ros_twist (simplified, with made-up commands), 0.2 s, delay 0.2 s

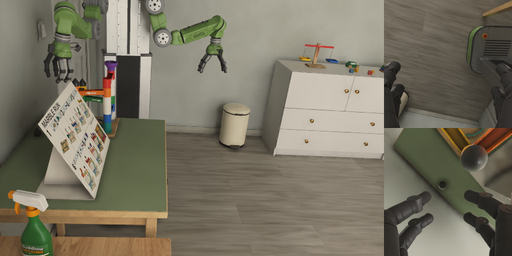R 417 -371 264, -5 -18 -98, 82 56 -14, 45, tips 18 -30 147, 18 30 146, -18 31 147, -18 -30 146. L 122 446 212, 0 0 -100, 0 -100 0, 126, tips 18 74 147, 18 -74 147, -18 -74 147, -18 74 147. Base. Camera 1853 -326 688, -85 33 -41, 33 94 9

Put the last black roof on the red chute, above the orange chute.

right_twist: {linear: {x: -0.005, y: -0.153, z: -0.211}, angular: {x: -0.19, y: -0.28, z: -1.23}}
right_gripper: {position: 0.045}
right_thumb: {thumb_x: 0.000, thumb_y: 0.000, thumb_z: 0.000}
right_index: {index_x: 0.000, index_y: 0.000, index_z: 0.000}
right_middle: {middle_x: 0.000, middle_y: 0.000, middle_z: 0.000}
right_ring: {ring_x: 0.000, ring_y: 0.000, ring_z: 0.000}
left_twist: {linear: {x: 0.000, y: 0.000, z: 0.000}, angular: {x: 0.00, y: 0.00, z: 0.00}}
left_gripper: {position: 0.126}
left_thumb: {thumb_x: 0.000, thumb_y: 0.000, thumb_z: 0.000}
left_index: {index_x: 0.000, index_y: 0.000, index_z: 0.000}
left_middle: {middle_x: 0.000, middle_y: 0.000, middle_z: 0.000}
left_ring: {ring_x: 0.000, ring_y: 0.000, ring_z: 0.000}
cmd_vel: {linear: {x: 0.000, y: 0.000}, angular: {z: 0.00}}
